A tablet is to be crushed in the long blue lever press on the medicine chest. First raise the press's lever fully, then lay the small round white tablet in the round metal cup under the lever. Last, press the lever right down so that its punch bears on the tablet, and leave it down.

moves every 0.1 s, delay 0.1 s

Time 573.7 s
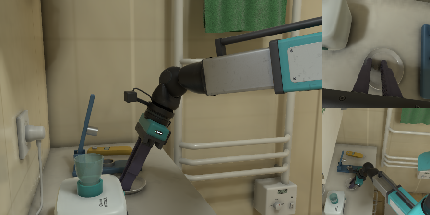C510 R473580427456589491479500598021e524513418

hold
hold
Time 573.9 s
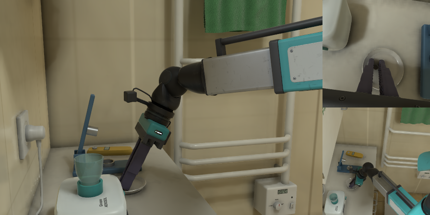C510 R473580427456589491479500598012e524513418

hold
R501500500500500500497
hold
R500500500
hold
R500499500
R499491502
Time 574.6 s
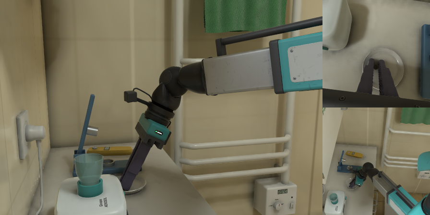C510 R473580427456589491479500598012e524513418

R497483506
R493477514
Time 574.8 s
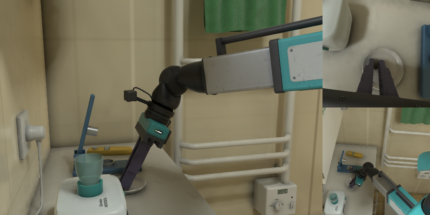C510 R473577427456589491479500598012e523510419

R488476524
R484479533
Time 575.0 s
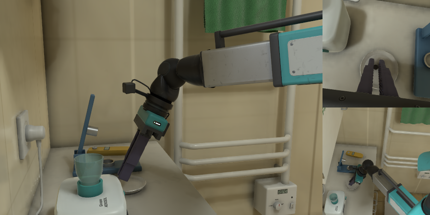C510 R471572431456589491479500598012e521505424

R481485539
R479491541
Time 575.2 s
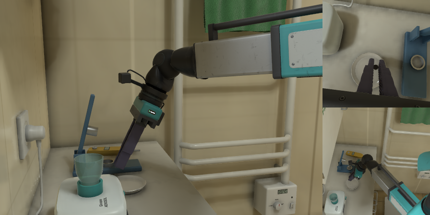C510 R468568439456589491479500598012e516503431

R479496541
R480501539500500501500
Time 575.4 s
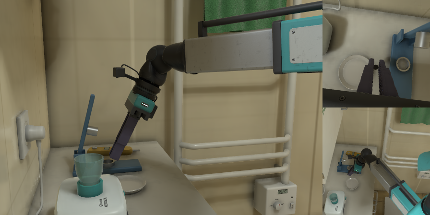C510 R463566448456589490479500598012e512502440

R482506534
R488510525
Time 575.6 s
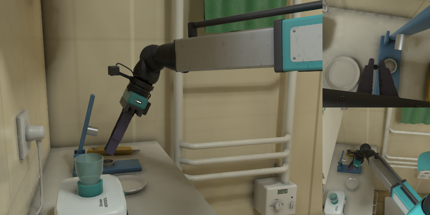C510 R459567456456589490479500598012e508503448

R493510515
R497507507
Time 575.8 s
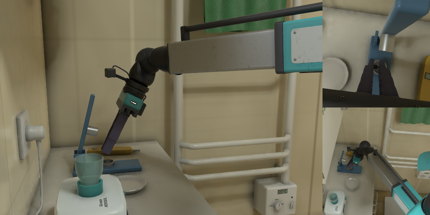C510 R457569460456589490479500598012e506505451

hold
hold
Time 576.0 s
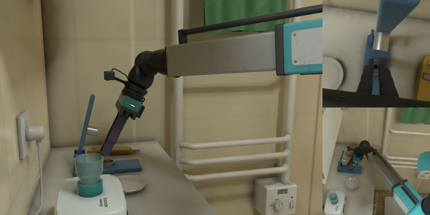C510 R456571462455589490479500598012e506506451

hold
R500505499
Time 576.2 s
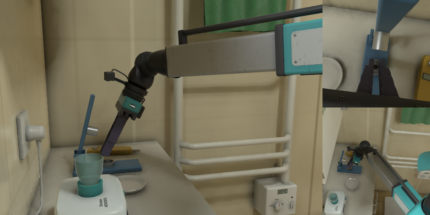C510 R456571462455589490479500598012e506506451

R500510499
R500510499
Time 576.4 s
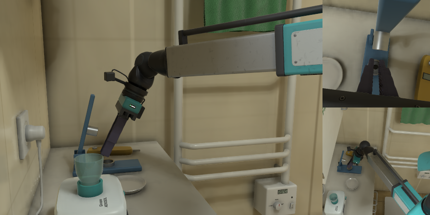C510 R456572461455589491479500598012e506508451

R500507500500500500505
R500504500
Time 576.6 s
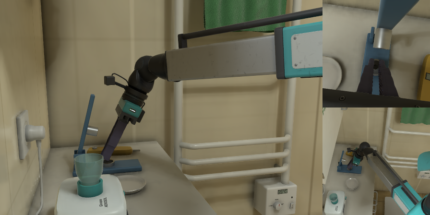C510 R456574461455589490479500598012e506509451

hold
hold
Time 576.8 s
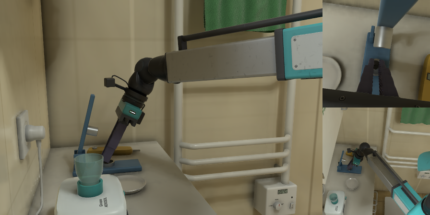C510 R456575461455589490479500598012e506510451

hold
hold
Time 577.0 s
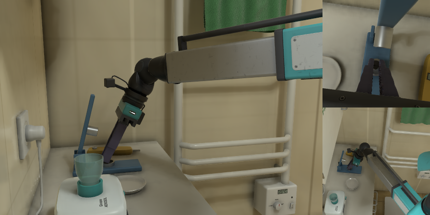C510 R456575461455589490479500598017e506510451

hold
hold
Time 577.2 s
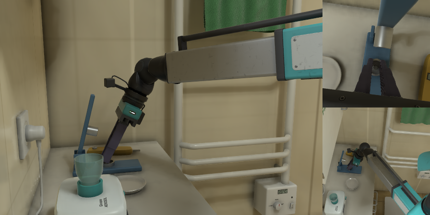C510 R456575461455589491479500598017e506510451

R502490501
R506479502500500500507
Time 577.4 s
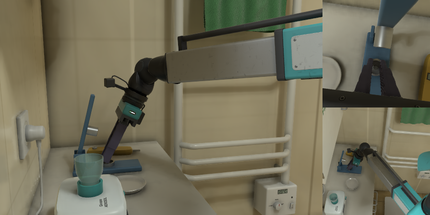C510 R456573461455589491479500598017e506508451

R511467503
R514460503500500500526
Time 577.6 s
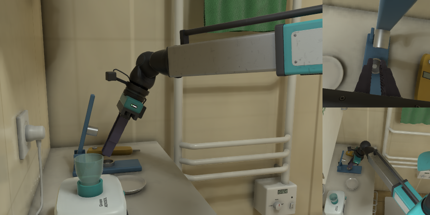C510 R459567462455589491479500598017e508503451

R514454503500500501500
R511451502499500501531
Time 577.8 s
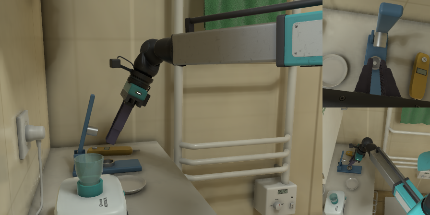C510 R462557462455589491479499598038e511494451

R503451501
R494455499500500501500
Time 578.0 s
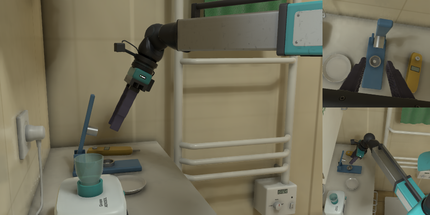C510 R463546463454588490479500598048e512485452

R487466497
R485476496
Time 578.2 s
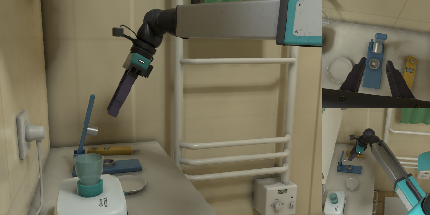C510 R460538462454588491479500598048e511478451

R490488498
hold
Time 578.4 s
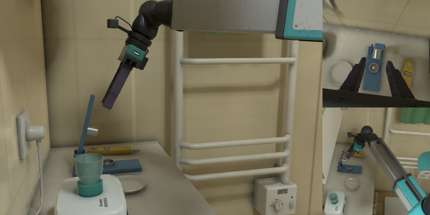C510 R458535462454588491479500598048e508476451

hold
R489500498
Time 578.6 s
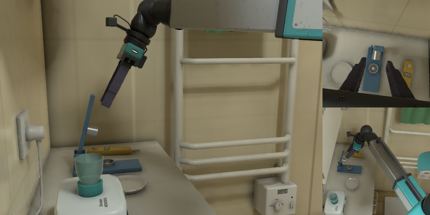C510 R458535462454588491479500598048e508476451

R478500496
R475501495
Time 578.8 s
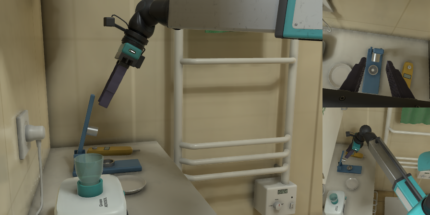C510 R453535461454588490479500598048e504476451

R480500496
R489499498
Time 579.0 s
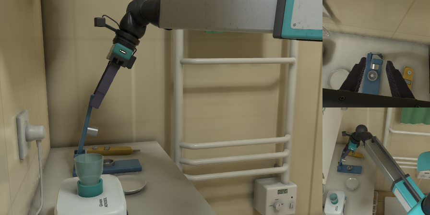C510 R449535460454588490479500598048e500476450

hold
hold
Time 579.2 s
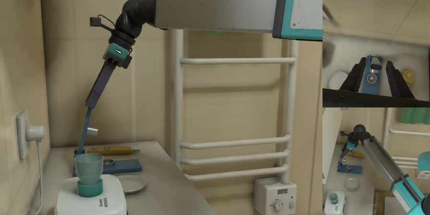C510 R448535460454588490479500598048e499476450

R500500500500500501473
hold
